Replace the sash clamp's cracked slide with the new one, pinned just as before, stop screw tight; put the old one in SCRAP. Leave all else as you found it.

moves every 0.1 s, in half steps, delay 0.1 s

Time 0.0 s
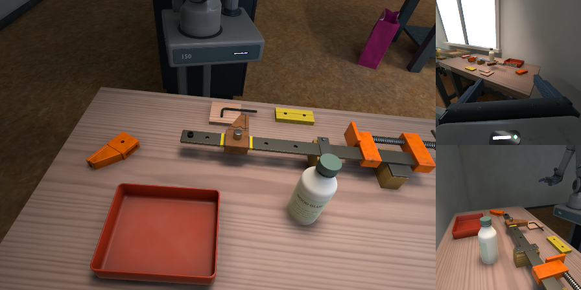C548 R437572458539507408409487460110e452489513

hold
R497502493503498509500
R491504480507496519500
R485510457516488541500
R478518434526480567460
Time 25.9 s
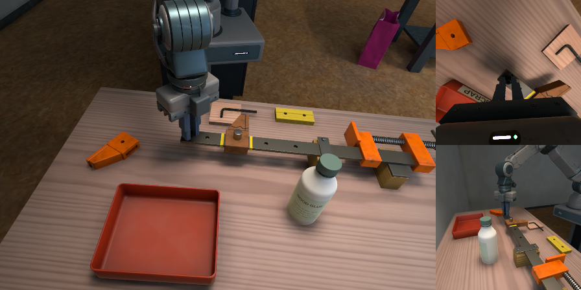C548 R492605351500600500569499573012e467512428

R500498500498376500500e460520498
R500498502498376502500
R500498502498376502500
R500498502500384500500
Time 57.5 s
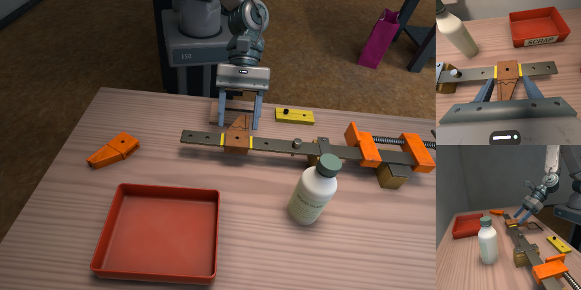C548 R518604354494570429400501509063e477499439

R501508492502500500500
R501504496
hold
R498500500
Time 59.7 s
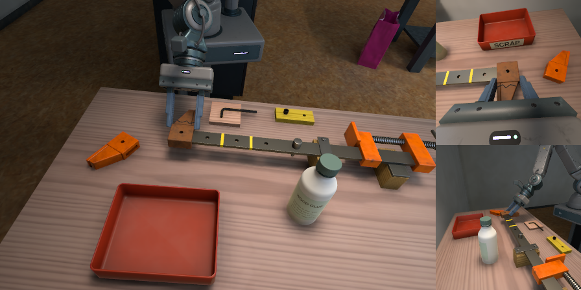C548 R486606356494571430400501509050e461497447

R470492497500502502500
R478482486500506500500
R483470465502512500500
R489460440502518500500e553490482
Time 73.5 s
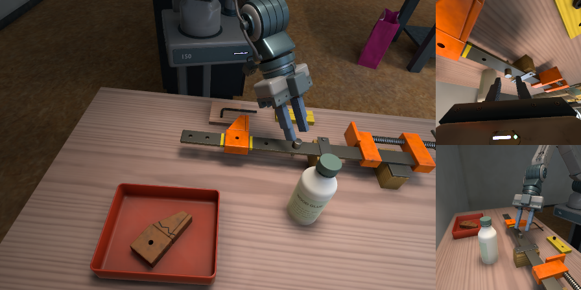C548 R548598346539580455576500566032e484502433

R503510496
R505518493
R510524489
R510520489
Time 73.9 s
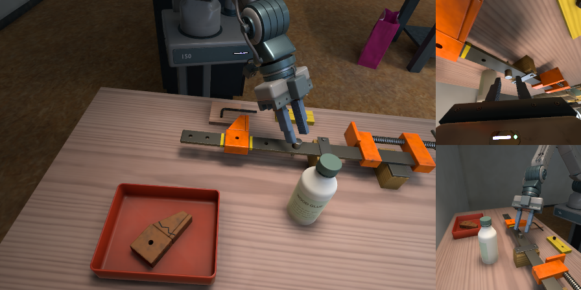C548 R549601345539580455576500566032e485504431

R507516493
R505510495
R501506496
R500502498
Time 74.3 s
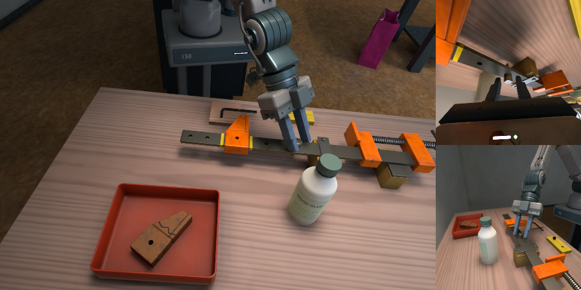C548 R550604344539580455576500565032e486506429

hold
R500500500500500502482
hold
hold
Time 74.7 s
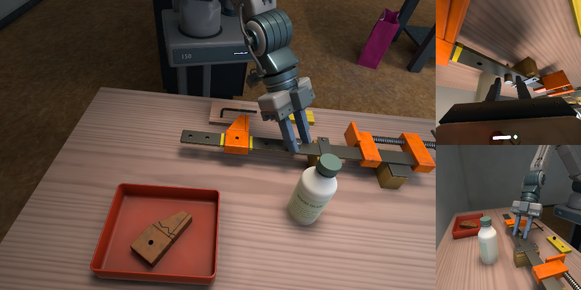C548 R551604343539580455576500566017e487506429

hold
R500498500
R500494500500500500496
R500486500
R500472500
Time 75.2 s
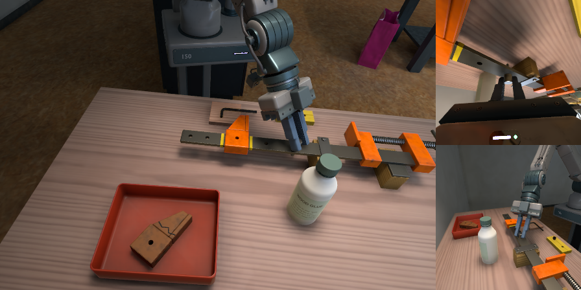C548 R550603343539580455576501565016e487505430

R500460500
R498452500
R492450501
R469450503500496500500
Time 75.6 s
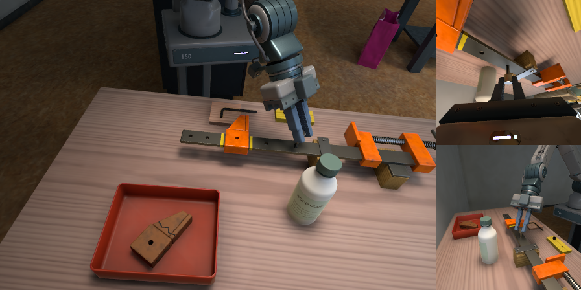C548 R550595343538580455576501565016e485502433

R444456507500490498500
R416472509500488498500
R397490510500486498500
R397510512500486500500e395524514
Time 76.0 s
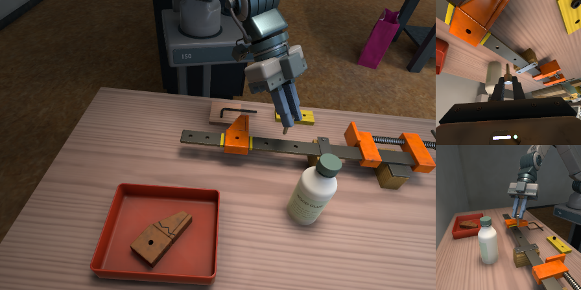C548 R537588345542580457571500570016e469501438

R407524509500486500500e405532509
R436528506500490500500
R465524505500494498500
R485514504
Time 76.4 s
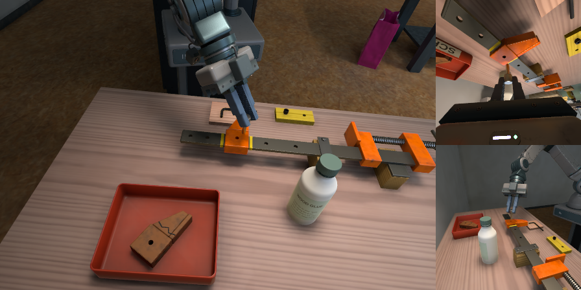C548 R520592346546580461565500576016e454507439

hold
hold
hold
hold
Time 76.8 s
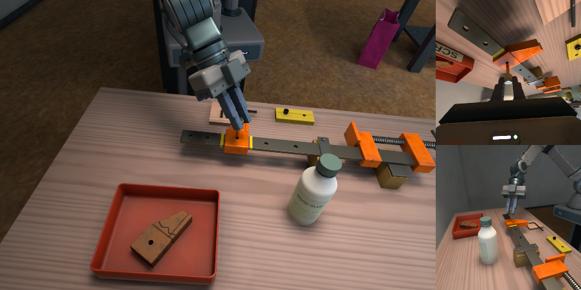C548 R519593347546580461565500576016e454508439

hold
R500504498498500500500
R500508498
R500512500
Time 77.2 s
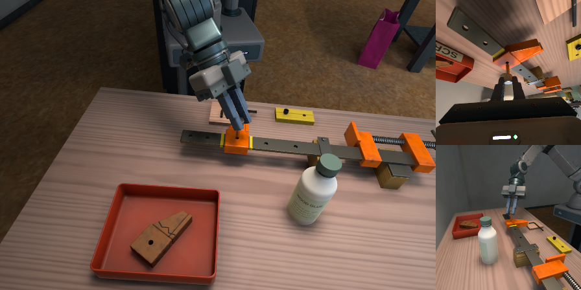C548 R519594346546579461565500576016e453508438

R500510500
R500510500
R500510500
R500512500
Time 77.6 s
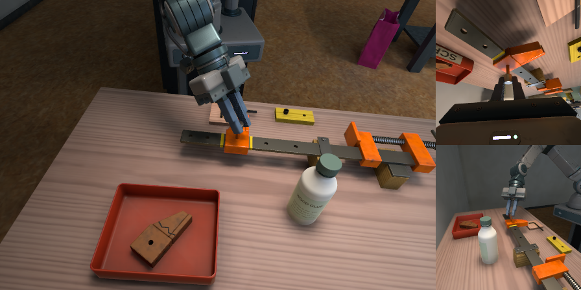C548 R519596346546579461565500576016e453509438

R500510500
R500510500
R500510500
R500512500
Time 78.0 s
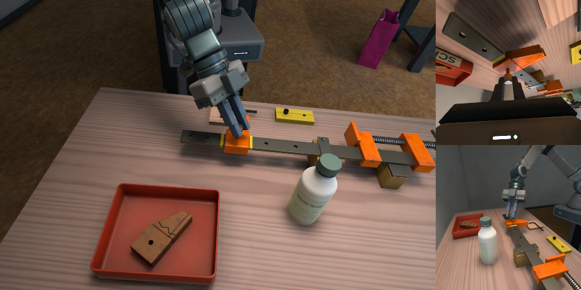C548 R519598346546579461565500576016e453509437

R500510500
R500510500
R500510500
R500510500
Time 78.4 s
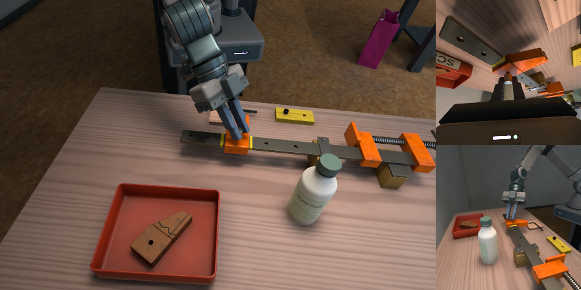C548 R519601346546579461565500576016e453511436

R500510500500500500510
hold
hold
hold
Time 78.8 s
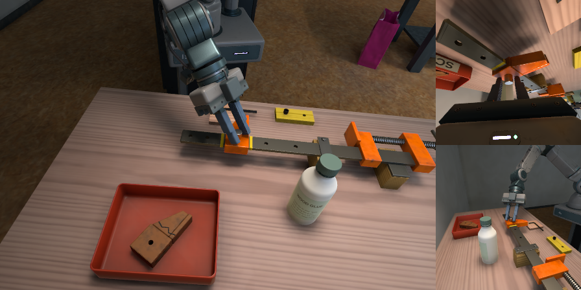C548 R519602346546579461565500576026e453511435

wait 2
R498494502
R495488505
R494476511499496504500
R497470520499492508500
R513470534497480520500
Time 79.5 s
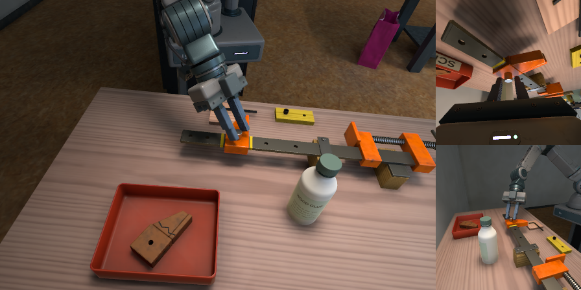C548 R519600347546580461564501577026e453510437

R533476550497468530494
R557490564500454538500
R570506572501446545500
R577520575503440545500
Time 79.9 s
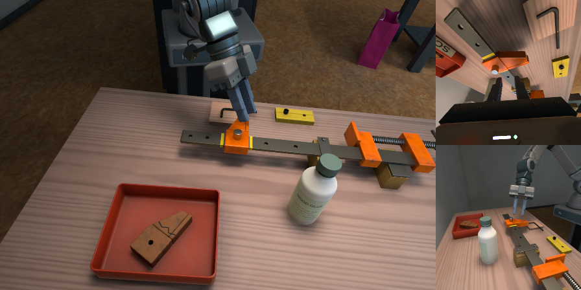C548 R524595357538587468545513589026e461502441

R579526573507438544500
R578534569509438542500
R576540567512438538500
R567546561515440533500
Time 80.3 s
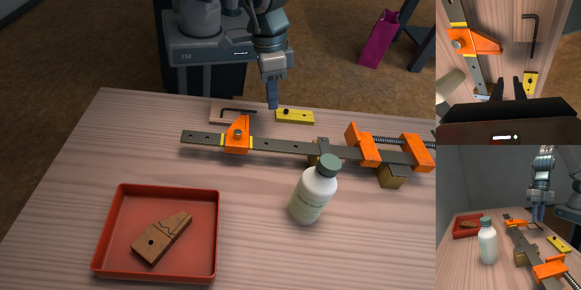C548 R542601374516598486491515598020e480501435

R555548549516446527500e549542447
R535540534511460520500e535538457
R521528520506474511500e523526473
R509514509503488505500
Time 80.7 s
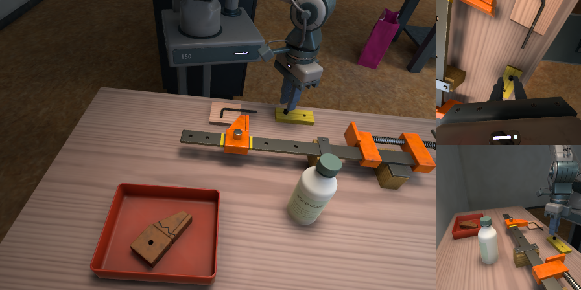C548 R552609383502600498458502591020e487507427

hold
hold
hold
R500506500
R500512502
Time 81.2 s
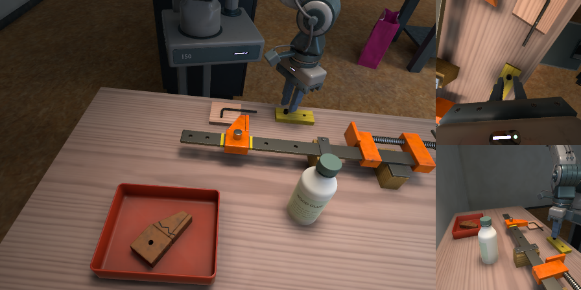C548 R553611384500600499453500588020e489509426

R500518502
R500518502
R500514502
R498510500
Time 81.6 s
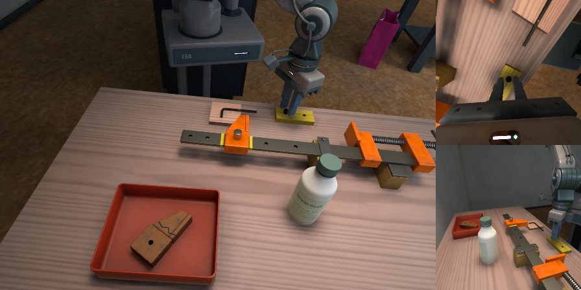C548 R553614384500600499453500588020e489510425

hold
R500502500502500500488
hold
R500500500500500500500
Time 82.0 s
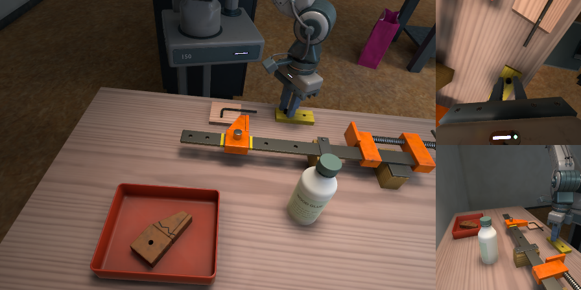C548 R553616384500600500453500588012e489511424

hold
R500498500500500500497
R500494500500500500497
R500486500500500500505
R496474499
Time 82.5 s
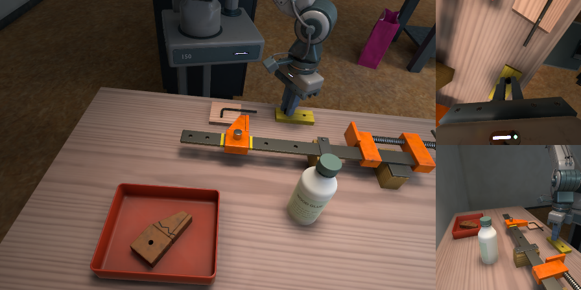C548 R553615384499600500453500588011e489511424

R492464497500498500500
R476452486500492500500
R455446475500486500500
R427446460500480500500
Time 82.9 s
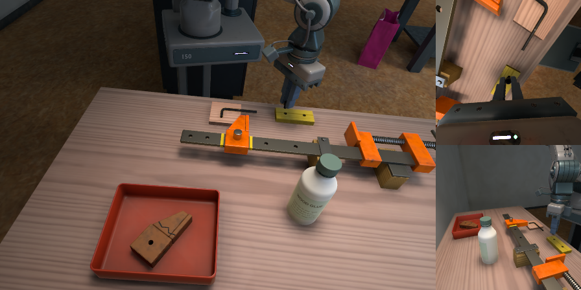C548 R548605381499600500449500586011e485507428

R411454451500476500500e435498512
R399464445500476500500
R396474443500476500500
R396482443500474500500
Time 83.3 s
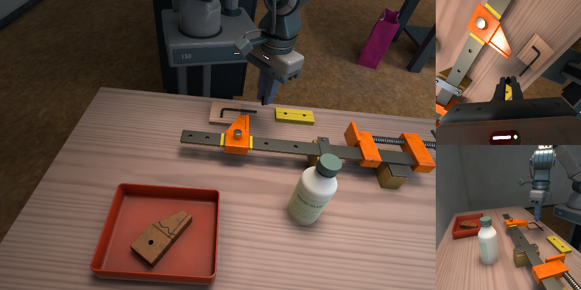C548 R531598372500600500437500577011e475507430

R396486443500474500500
R394494441500476500500
R394502442500476502500
R403516446500476502500e454540486
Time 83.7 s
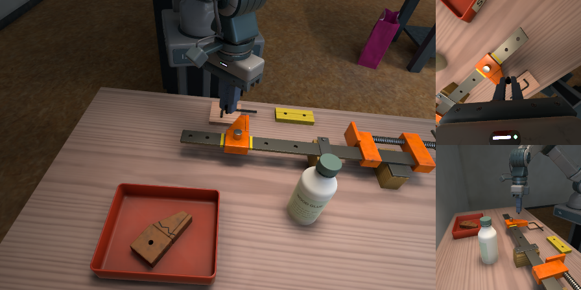C548 R506596358500600501422500563011e461512430

R416526452500478500500
R441530466500484500500
R465524480498490502500
R487512494
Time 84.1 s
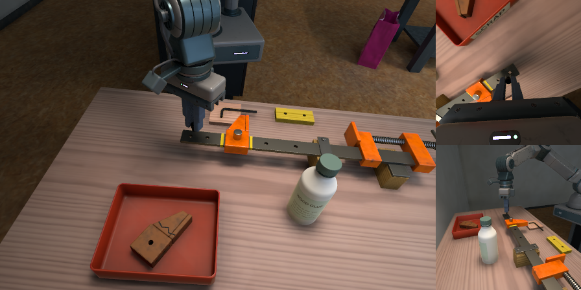C548 R493601351500600500415500553011e455519427

hold
hold
hold
R500502500500500498500
R500506500
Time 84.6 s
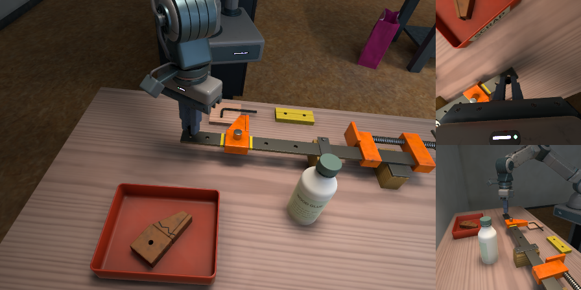C548 R493601351500600500415500552011e454520427

R500510500
R500510500
R500510500
R500510500
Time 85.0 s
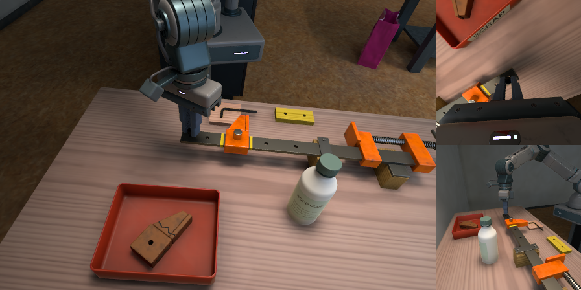C548 R493603351500600500415500552011e454520426

R500508500
R500504500
hold
hold
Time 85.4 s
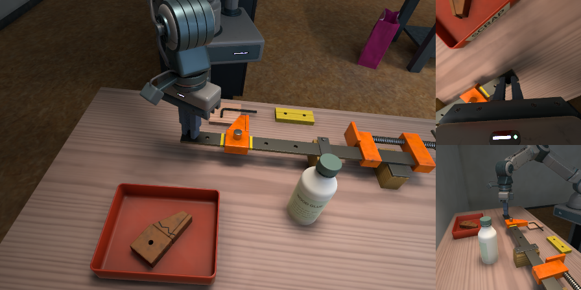C548 R493605351500600500415500552011e454521426

R502502500
R502502500500508500500
R502502500500550498500
R502502500500596498500
R500502500500618500500e528478504
